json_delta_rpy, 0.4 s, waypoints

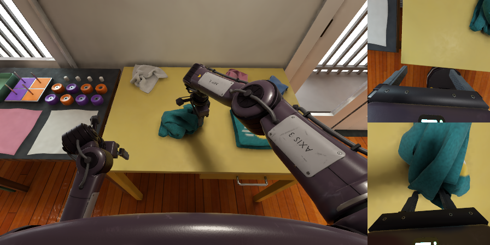R 611 -66 833, 0 1 -100, 94 33 0, 55. L 386 274 902, 17 0 -98, 0 -100 0, 110. Base. Head 0 56. Camera 127 1 1519, 56 0 -83, 0 -100 0

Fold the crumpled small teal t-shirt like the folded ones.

{"right": {"position": {"x": -0.1, "y": 1.5, "z": -8.5}, "rotation": {"roll": -0.1, "pitch": 0.0, "yaw": 0.1}, "grip": 0.49}, "left": {"position": {"x": 0.0, "y": 0.5, "z": 0.2}}, "base": {"forward": -0.1, "left": 0.0, "turn_left": 0.0}}
